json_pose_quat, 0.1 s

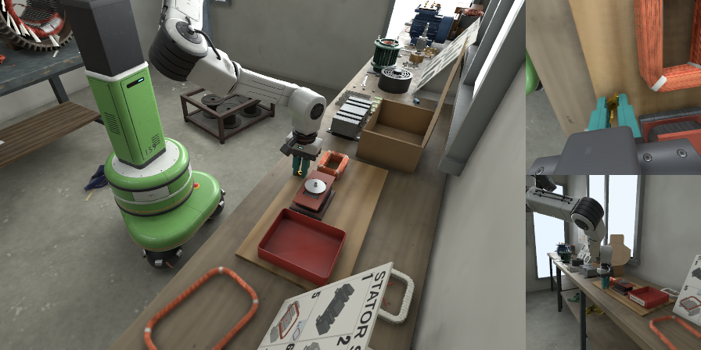R 741 -98 27, 0 0 -100, 100 -1 0, 16. Base. Camera 968 -796 636, -34 67 -65, 89 47 1
{"arm": {"position": [0.741, -0.098, 0.027], "rotation": [0.000, -0.710, -0.704, -0.003], "gripper": 0.016}, "base": [0.000, 0.000, 0.000]}

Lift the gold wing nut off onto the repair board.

{"arm": {"position": [0.741, -0.098, 0.026], "gripper": 0.031}}
